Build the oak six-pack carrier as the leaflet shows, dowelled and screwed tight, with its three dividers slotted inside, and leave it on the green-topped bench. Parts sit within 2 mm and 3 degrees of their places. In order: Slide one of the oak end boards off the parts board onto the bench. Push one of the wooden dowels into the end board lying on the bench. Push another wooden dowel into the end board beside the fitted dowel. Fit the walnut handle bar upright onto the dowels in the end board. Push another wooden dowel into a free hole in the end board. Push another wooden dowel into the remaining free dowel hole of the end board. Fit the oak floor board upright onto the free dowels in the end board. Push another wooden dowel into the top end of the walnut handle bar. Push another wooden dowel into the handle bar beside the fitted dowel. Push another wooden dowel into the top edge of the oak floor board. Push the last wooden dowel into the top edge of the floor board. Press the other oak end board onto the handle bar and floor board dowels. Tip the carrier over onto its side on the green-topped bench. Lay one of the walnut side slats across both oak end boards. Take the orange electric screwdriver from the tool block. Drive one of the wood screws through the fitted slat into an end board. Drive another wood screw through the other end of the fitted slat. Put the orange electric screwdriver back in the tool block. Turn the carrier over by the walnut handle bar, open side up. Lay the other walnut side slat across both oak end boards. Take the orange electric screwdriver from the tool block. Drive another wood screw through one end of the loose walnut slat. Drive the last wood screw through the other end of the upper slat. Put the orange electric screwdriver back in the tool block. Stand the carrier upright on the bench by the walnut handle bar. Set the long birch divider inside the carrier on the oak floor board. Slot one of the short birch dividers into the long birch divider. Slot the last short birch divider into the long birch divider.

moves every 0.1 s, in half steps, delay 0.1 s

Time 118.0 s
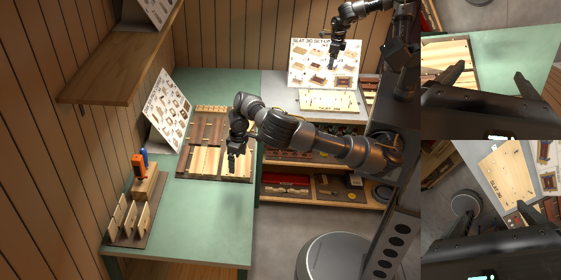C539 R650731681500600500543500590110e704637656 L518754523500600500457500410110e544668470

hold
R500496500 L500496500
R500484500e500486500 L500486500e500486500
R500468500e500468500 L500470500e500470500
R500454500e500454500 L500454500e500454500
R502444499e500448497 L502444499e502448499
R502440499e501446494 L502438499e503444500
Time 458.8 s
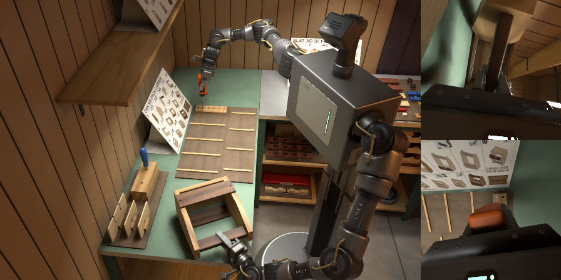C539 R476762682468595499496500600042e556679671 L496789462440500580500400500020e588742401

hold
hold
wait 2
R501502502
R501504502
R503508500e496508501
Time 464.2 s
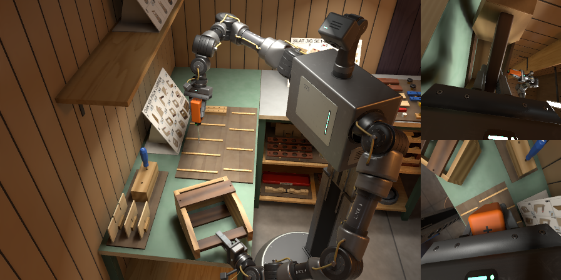C539 R478727566488595471406499535042e505659642 L496789462440500580500400500020e588742401

R551478388499492498500e440458408
R556486389
R563490392
R568494396500498500500
R569498397
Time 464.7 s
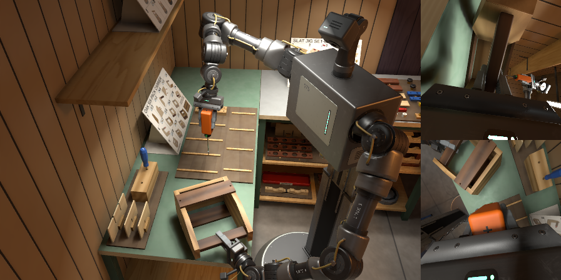C539 R491723540490595470405500531042e491650617 L496789462440500580500400500020e588742401

R569500397e462466363
R567500397e471468359
R562502400e482472361
R554506406e489484370
R530510428e495498406
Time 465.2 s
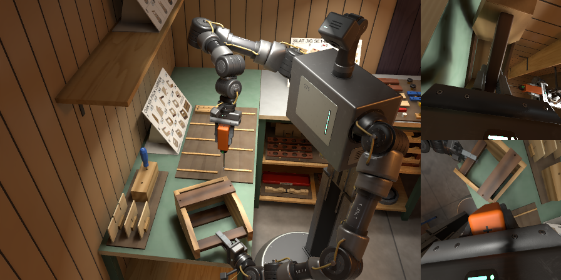C539 R507724515490595471405500530042e485644584 L496789462441500580500400500020e588742401

R507510451e497508443
R495508476e497510478
Re498504494
R501498502498500501500
hold
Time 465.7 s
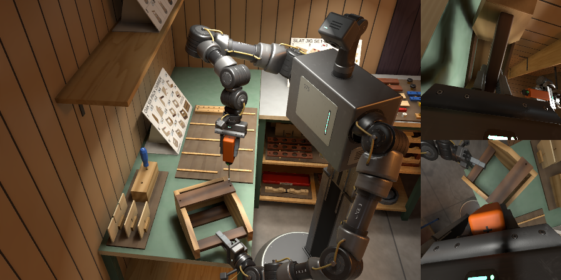C539 R508726506491595470405500530042e484645576 L496789462441500580500400500020e588742401

R501498502
hold
hold
hold
hold
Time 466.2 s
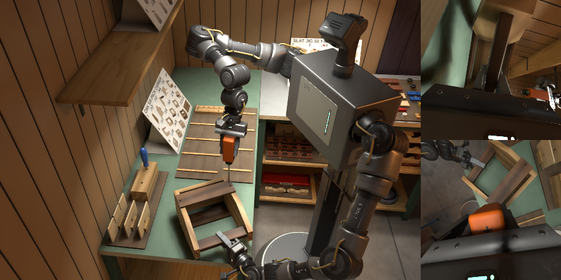C539 R508726506490595470405500530042e484645576 L496789462440500580500400500020e588742401

R505500497
R507502493
R510504490
R509504491500502500500
hold
hold
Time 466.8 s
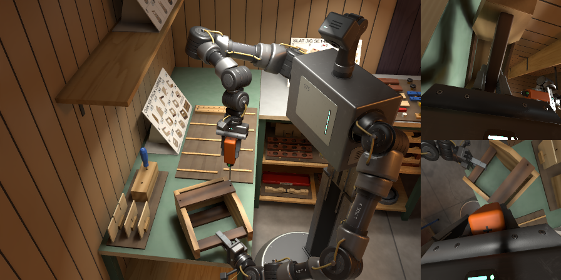C539 R510727504490595470405500531042e484646573 L496789462441500580500400500020e588742401

R501498502
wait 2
R502502499
R502504499
R502508499
R501508502
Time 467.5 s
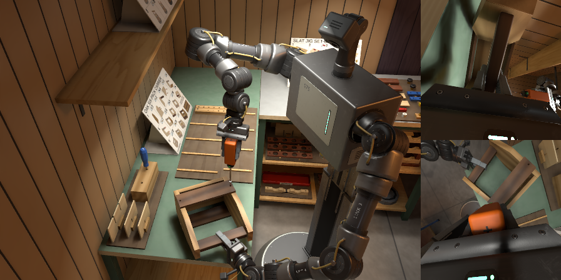C539 R510728504490595470405500531042e484647573 L496789462441500580500400500020e588742401

R501510502
R501510502
R501510502
R501508502
hold
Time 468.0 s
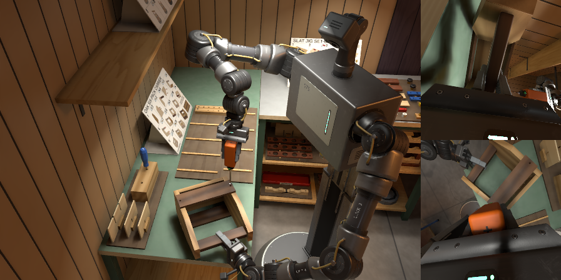C539 R510731504490595470405500531042e483649572 L496789462441500580500400500020e588741401

hold
hold
R502502499
hold
R500504500
R500506500
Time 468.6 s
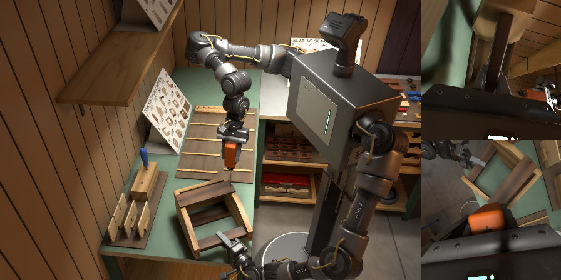C539 R510732504490595470405500531042e483649572 L496789462441500580500400500020e588741401

hold
R501506502
R500508500
hold
R500510500
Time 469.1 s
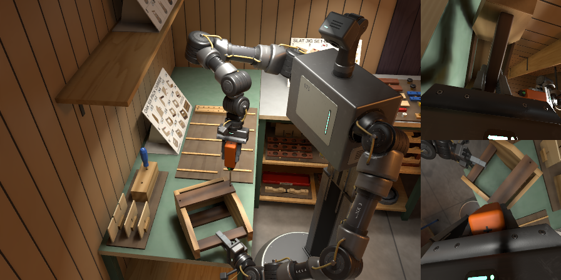C539 R510732504490595470405500531042e483649572 L496789462441500580500400500020e588741401

hold
R500510500
R500512500
hold
R500512500
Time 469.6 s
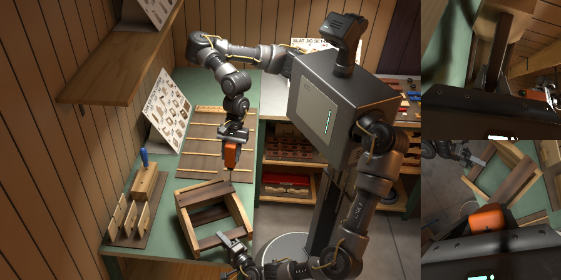C539 R510732504490595470405500531042e483650572 L496789462441500580500400500020e588741401

hold
R500512500
hold
hold
hold
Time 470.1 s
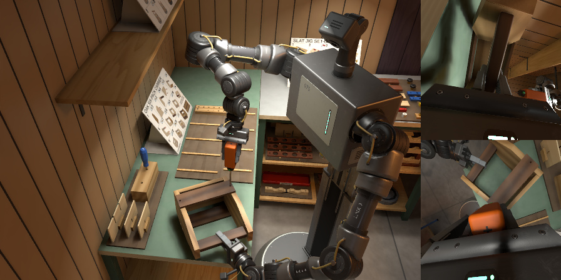C539 R510732504490595470405500531042e483650572 L496789462441500580500400500020e588742401

hold
hold
hold
hold
hold
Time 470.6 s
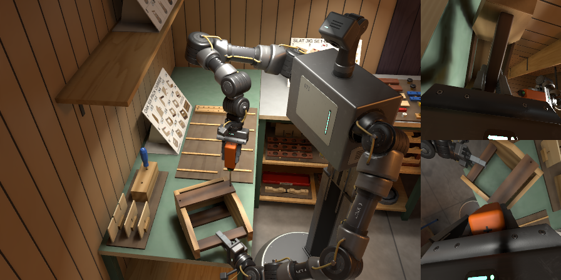C539 R510733504490595470405500531042e483650572 L496789462441500580500400500020e588742401

hold
R500510500
hold
hold
R500512500
